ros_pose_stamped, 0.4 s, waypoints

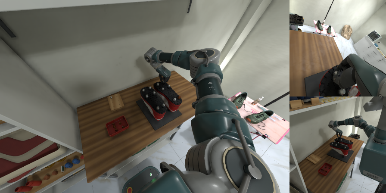R 538 -454 195, -1 0 -100, -74 -67 1, 4, tips 15 33 124, 15 59 126, 7 45 63, -10 43 56, -22 42 51. Base. Head -30 49. Camera 120 -44 678, 57 -33 -76, -50 -87 0
pose: {position: {x: 0.5385, y: -0.4543, z: 0.1948}, orientation: {x: 0.915, y: -0.404, z: -0.003, w: 0.002}}
gripper: {position: 0.0044}
thumb: {thumb_x: 0.0146, thumb_y: 0.0330, thumb_z: 0.1237}
index: {index_x: 0.0155, index_y: 0.0594, index_z: 0.1262}
middle: {middle_x: 0.0068, middle_y: 0.0453, middle_z: 0.0625}
ring: {ring_x: -0.0098, ring_y: 0.0429, ring_z: 0.0560}
little: {little_x: -0.0221, little_y: 0.0418, little_z: 0.0506}
base: {forward: 0.0000, left: 0.0000, turn_left: 0.000}
head: {pan: -0.525, tilt: 0.855}

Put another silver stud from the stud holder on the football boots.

pose: {position: {x: 0.5409, y: -0.4544, z: 0.1951}, orientation: {x: 0.918, y: -0.396, z: 0.000, w: 0.003}}
gripper: {position: 0.0042}
thumb: {thumb_x: 0.0143, thumb_y: 0.0325, thumb_z: 0.1237}
index: {index_x: 0.0154, index_y: 0.0602, index_z: 0.1267}
middle: {middle_x: 0.0068, middle_y: 0.0453, middle_z: 0.0633}
ring: {ring_x: -0.0100, ring_y: 0.0422, ring_z: 0.0556}
little: {little_x: -0.0218, little_y: 0.0419, little_z: 0.0505}
base: {forward: -0.0001, left: 0.0000, turn_left: -0.001}
